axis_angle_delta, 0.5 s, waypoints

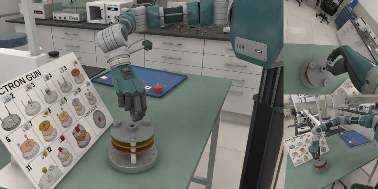R 525 21 160, -1 1 -100, 1 100 1, 16, tips 15 32 124, 24 61 125, 6 64 125, -10 43 56, -22 42 51. Base. Camera 805 635 523, -40 -82 -41, -90 44 -1

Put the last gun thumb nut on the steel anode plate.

position: 2.0 3.3 -1.5; rotation: 0.26 -0.46 -0.85 1.3; gripper: 0.1; thumb: 0.1 1.5 -0.5; index: -0.1 -0.7 -0.2; middle: 0.0 -0.7 -0.3; ring: 0.0 0.0 0.0; little: 0.1 -0.1 0.0
base: 0.0 0.0 0.0
